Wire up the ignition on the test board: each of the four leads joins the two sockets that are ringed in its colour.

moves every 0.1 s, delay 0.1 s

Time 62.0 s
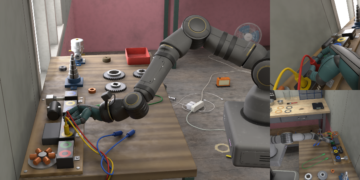C526 R450649502420535451449504586002t516528589i516548592m505538553e548595551

Rt500498500i499501500
Rt499498499i499502499
R500500501t500497500i500502499
Rt499497500i499503499
Rt500499500
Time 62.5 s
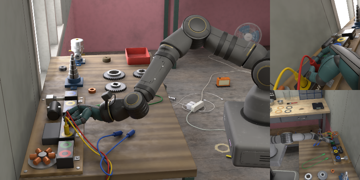C526 R450649502420535451449504586007t516525589i516551593m505538553e548595551

R504498503t499497501i499505500m500499504
R511495506t499499501m500499506
R522491510501500499500t499498501m500499506
R531487513502500498500m500500505e519477516
R540483516503500495500t499498500i500503499m500500504e527468516
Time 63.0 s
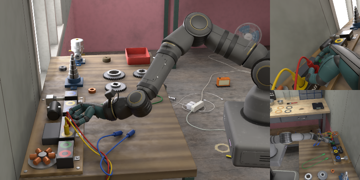C526 R452648503420535451449504586012t515522590i514556592m505537557e550592553

R547481518506501490500t499498500e535459513
R548480526509501487500
R545482536510501484500
R539486546511501483500
R532489554511501483500
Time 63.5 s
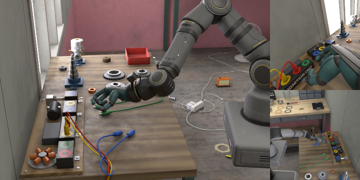C526 R473640513426551456451503587016t514520590i514560591m505537562e566574559

R527493557511501483500e551468489
R524497559510501483500
R521505554510501484500
R517515546509501486500
R511522533507500489500
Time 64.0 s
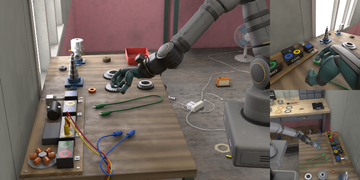C526 R485638536439572466452501588016t514520591i514560591m505537562e587560554

R506526519505500492500
R503521509
R501513503
hold
hold
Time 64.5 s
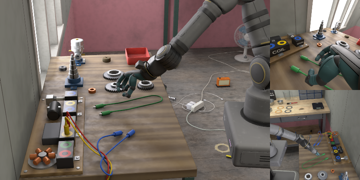C526 R489648547449582473453500588016t514520591i514560591m505537562e586562557

hold
R494503497500501499500
R488508494
R482513491500502499500
R479518490501502499500
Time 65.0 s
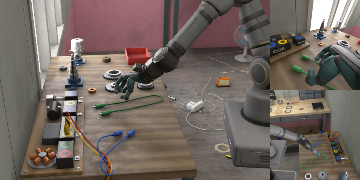C526 R487650546450582473453500588016t514520591i514560591m505537562e583564558

R478521489501502499500
R479524489501502498500e468526508
R484523491e473523506
R489521494t500503500i500498500e479519504
R494516497500501500500t500505500i500495500e486513502
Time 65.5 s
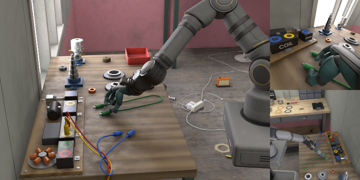C526 R478659541451584476456500590016t514520591i514560591m505537562e570574562

R497512498
Ri500496500
Ri500496500
Rt500501500i500496501
Rt500502500i500495500
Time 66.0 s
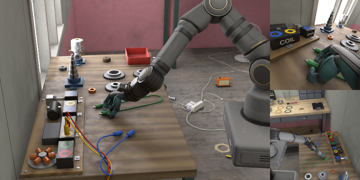C526 R477663541451584476457500590008t514524591i515554591m505536562e566577562

Rt501503500i501495500
Ri501495500
Rt500499500i500499500
Rt500502498i500497498
Rt500507496i501493495m500500497
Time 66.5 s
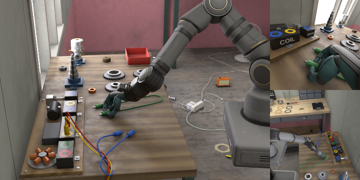C526 R477663541451584476457500590005t515526591i515549593m505536562e566577562

R500499500t501510495i502491494
R499492500i502492495
R499484500501499500500t502509496i502491496m500500497
R498479499503497501500
R497480498506494503500t501506498i500494498m500500497
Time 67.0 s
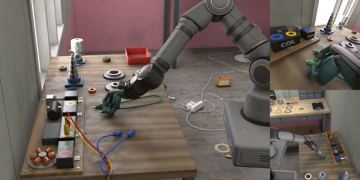C526 R477660540451584476456500590003t515527589i517548591m505537558e567576562

R497484498510490504500t500503499i499497499m500500497
R496487498513486505500
R496489498515484505500i500496498m500500498
R496490498515484506500m500501498
R496490497515484506500e504498502
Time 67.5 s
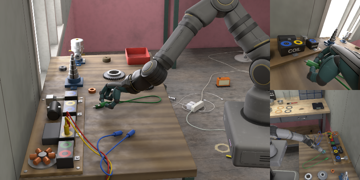C526 R475653540449584482441482579004t515526590i515548592m505537554e570572559

R496491497515483506500
R496491497515483506500
R496492497515483506500
R495492497515484506500
R495492497515484506500
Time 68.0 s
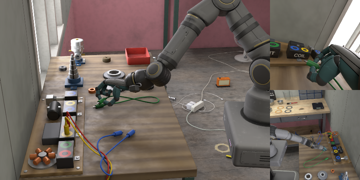C526 R473649538446583488427460555004t515526590i515548592m505538553e571571560

R495493497515484506500
R495493496515484506500
R494493496515484506500
R494493496515483506500
R494493496515483506500
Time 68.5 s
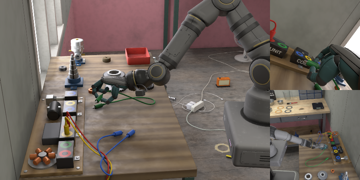C526 R471646537440580493421444525004t515526590i515548592m505538553e572571562

R494494496515483506500
R493494496515484506500e501507511
R493494496515484506500
R493494495515484506500
R494494495514484506500
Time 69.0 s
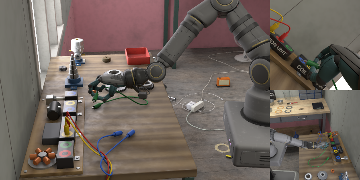C526 R468643535435576496425435490004t515526590i515548592m505538553e572574565

R496497497509489504500
hold
hold
hold
R500500500500500500500
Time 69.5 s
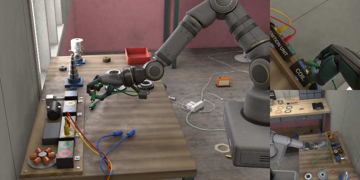C526 R466642534432573495430433475004t515526590i515548592m505538553e573576568

hold
hold
hold
R497498498505494502500
R495496496511489504500
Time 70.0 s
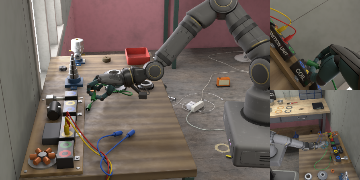C526 R466642533432573495430433474004t515526590i515548592m505538553e572576568

R493495496514485506500
R493495495515484506500
R493496495515483506500
R493496494515483506500
R493497495515484506500
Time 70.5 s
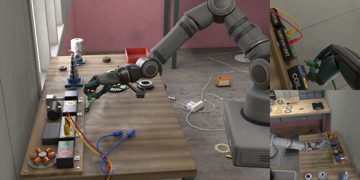C526 R463640531427568494445437446004t515526590i515548592m505538553e572580571

R492497494515484506500
R492497495516484506500
R492498495516483506500
R493498495516483506500
R493499494515483506500
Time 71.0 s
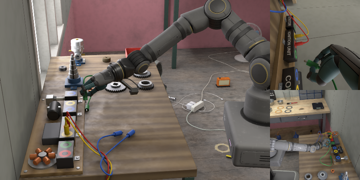C526 R460639529423563491467448421004t515526590i515548592m505538553e570585575

R493499494515484506500
R493500494515484505500
R492501494516484505500
R492501494516483506500
R493502494516483506500
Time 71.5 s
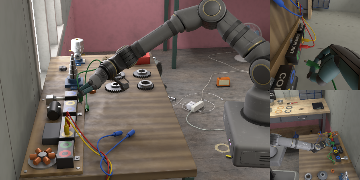C526 R456639526420559486493467406004t515526590i515548592m505538553e564584568

R494502494515484506500
R494503493515484506500
R494503493515484506500
R494504493515484506500
R495504493515485505500
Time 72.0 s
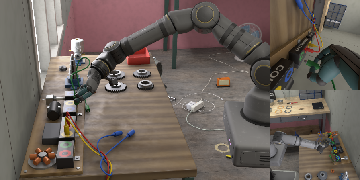C526 R453640523420555479519490402004t515526590i515548592m505538553e558586561

R495505491513487505500
R494505488510490503500
R494505484505494502500
R494503483
R497502487
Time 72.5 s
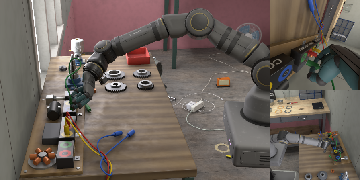C526 R451642517420555474535507407004t515526590i515548592m505538553e552589555

hold
hold
R500499500
hold
R499500500
R499503497
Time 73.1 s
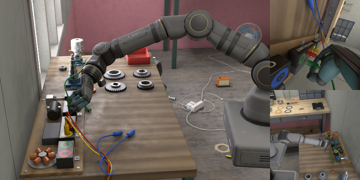C526 R450643515420555474535507407004t515526590i515548592m505538553e551590553

R498506495
R498507494
R498506495
R498504495
R497502495
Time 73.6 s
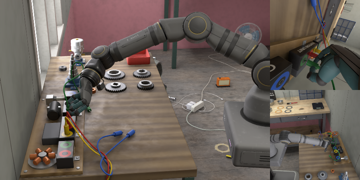C526 R449645512420554474535507407004t515526590i515548592m505538553e550591552

R496501495t500504499i501495497
R496501495
R498501498499500501500
R500502502497500501500e500506508
R501502506493500502500
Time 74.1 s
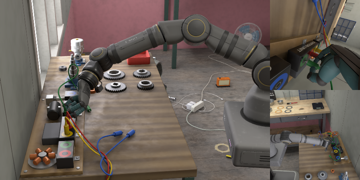C526 R448646511420554474535506407004t514526590i515548591m505538553e549593551

R502503507491500502500
R501502505493500502500t502505498i501495497
R501502503t502506498i501494497
Rt502507498
Rt501508497i501493496
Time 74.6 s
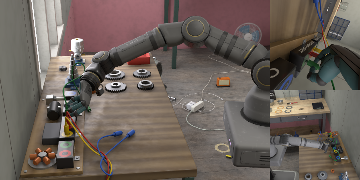C526 R448646512419550469535499406004t514526590i515548591m505538553e550596555

Rt502509497i502492496
Rt502512495i502489494
R499504501t503517491i504485490
R499506502501500501500i502484489
R499508503t503517491i502483488
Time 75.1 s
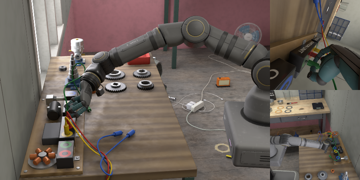C526 R448646512419549469535499406003t514528590i517548591m505538553e550596556

R499509502501500501500
R499510502501500501500
R498511502
hold
hold
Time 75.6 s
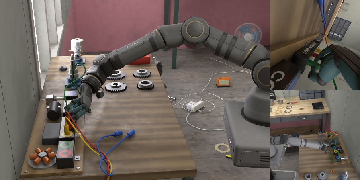C526 R448648512418548469535500406002t513528589i516548591m505538553e549597556

hold
R499503502
R500500502
R500498502
R500497502
hold
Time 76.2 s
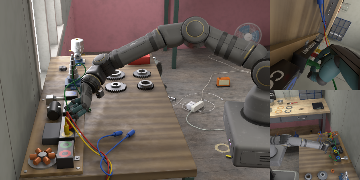C526 R448648512418548469535500406002t514528590i516548591m505538553e549596556

hold
hold
Rt501509497i501490495
Rt499500500i500499500
Rt500499500i501501500
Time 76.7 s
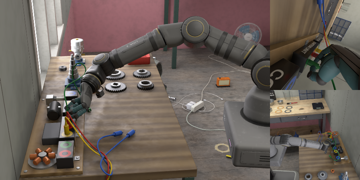C526 R448648512418548469535501406003t515528590i515548591m505538553e550596556

Rt500498499i501501499
Rt500498499i500502499
Rt500497499i500502499
hold
Rt500500501i500501500
R504497502t500498501i499504501m500499503
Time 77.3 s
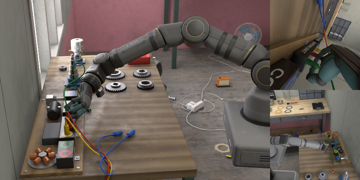C526 R448648512418548469535501406008t515524589i516552591m505538553e550596556

R511493505m500500505
R517489509500501500500i499504500m500500505
R521487511499504499500m500500505
R520486512497508498500t499497500i499503500m500500504
R518488512495513497500m500499504
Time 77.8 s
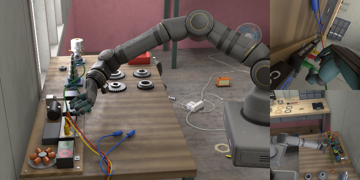C526 R452645514418548470534501406012t515522590i515556591m505537558e554590559

R515490510494517496500
R513492509494520495500i500501500e524482514
R512493508494521495500
R512493508493521495500
R512494508493521495500
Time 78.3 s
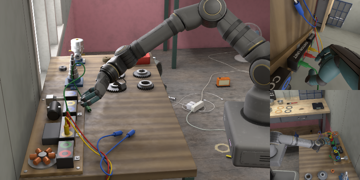C526 R460640520415552488508491401015t514520590i514559592m505536562e564581565

R512495507493522495500
R513496503494518495500e518513528
R512496502496514496500e513495506
R509496501497511497500e508475481
R506496502497511498500e505467468
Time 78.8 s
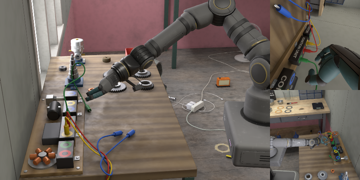C526 R465638523419558508478482404016t514520590i514559592m505536562e573581574

R506497502496512498500
R508497501495515497500
R511496499495518496500
R513495498494521496500
R514495497494522496500
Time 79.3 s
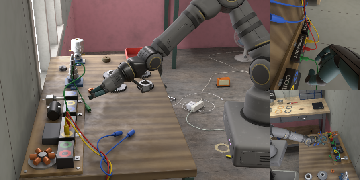C526 R469637523424562520459478411016t514520590i514559592m505536562e575567557

R513496495493523495500
R513497494493523495500
R513498493493522495500
R513498493493522495500
R513499492493522495500
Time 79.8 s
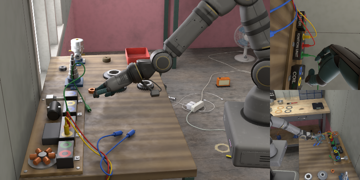C526 R475636521436569535433474430016t514520590i514559592m505536562e580559539

R512499492493522495500
R512500492493522495500
R512500492493522495500
R513500492493522495500
R513501491493522495500
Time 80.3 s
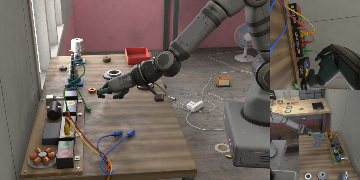C526 R481636518457577546412474461016t514520590i514559592m505536562e583558530

R513501491493522495500
R513501491493522494500
R513501492493522494500
R512502492493522495500
R512503492493522495500
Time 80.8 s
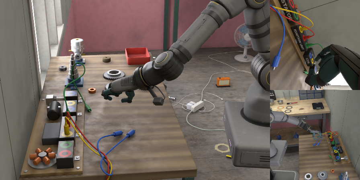C526 R488636514479585549402479495016t514520590i514559592m505536562e581558527

R512504492493522495500
R511506492493521495500
R510507493493521495500
R509509494493521495500e481510498
R508511495494522495500
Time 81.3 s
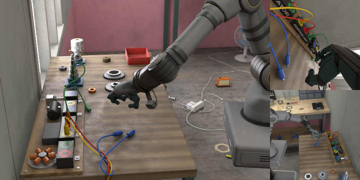C526 R494639510501591542405487529016t514520590i514559592m505536562e576561525

R506513496494522495500
R504514497494520496500
R503516498494517497500
R502516500496512497500
R501511501498507498500
